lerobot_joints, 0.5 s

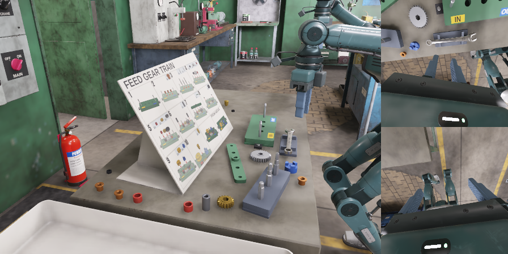R joints 129 40 -93 116 -54 97 -103, 328 -129 1084, 0 0 -100, 0 -100 0, 110. L joints 122 67 -117 69 -80 97 -27, 469 529 989, 0 0 -100, -45 -89 0, 31. Torso joints 315. Base. Camera 610 1349 1274, 20 -90 -39, -98 -20 -2
{"right_j1.pos": 128.6, "right_j2.pos": 40.2, "right_j3.pos": -93.1, "right_j4.pos": 115.9, "right_j5.pos": -53.9, "right_j6.pos": 96.7, "right_j7.pos": -103.0, "right_grip.pos": 100, "left_j1.pos": 121.8, "left_j2.pos": 66.7, "left_j3.pos": -116.7, "left_j4.pos": 68.5, "left_j5.pos": -80.0, "left_j6.pos": 97.2, "left_j7.pos": -27.1, "left_grip.pos": 28, "t1.pos": 315.4, "forward.pos": 0.0, "left.pos": 0.0, "turn_left.pos": 0.0}

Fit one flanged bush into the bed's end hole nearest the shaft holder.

{"right_j1.pos": 128.6, "right_j2.pos": 40.3, "right_j3.pos": -93.1, "right_j4.pos": 115.8, "right_j5.pos": -53.9, "right_j6.pos": 96.7, "right_j7.pos": -103.0, "right_grip.pos": 100, "left_j1.pos": 121.8, "left_j2.pos": 66.7, "left_j3.pos": -116.7, "left_j4.pos": 68.5, "left_j5.pos": -80.0, "left_j6.pos": 97.2, "left_j7.pos": -27.1, "left_grip.pos": 28, "t1.pos": 315.4, "forward.pos": -4.6, "left.pos": 47.8, "turn_left.pos": -2.9}
